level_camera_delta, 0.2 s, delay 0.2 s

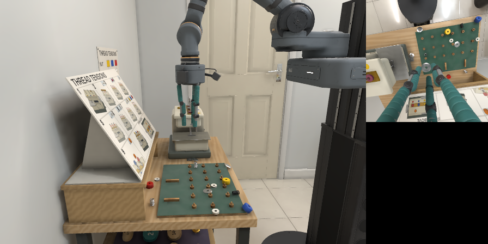R 23 223 816, 0 100 -1, 57 0 -82, 32. Base. Camera 413, -1 26 96, 100 2 0

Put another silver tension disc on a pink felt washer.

R497447583500500499492
